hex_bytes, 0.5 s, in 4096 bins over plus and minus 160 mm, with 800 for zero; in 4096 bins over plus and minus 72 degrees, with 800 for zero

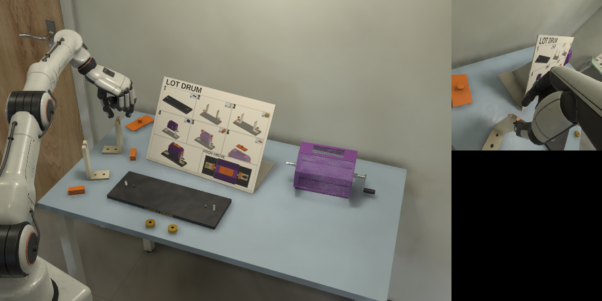R -360 954 1567, 0 100 -1, 100 0 -1, 21, tips 21 36 177, 27 96 179, 6 62 106, -14 57 94, -30 55 85. Base. Camera 1116, 1 58 82, 100 -1 0

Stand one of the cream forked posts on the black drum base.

805803847800800800D7B800800800800800800800800800800800800800800800800800800
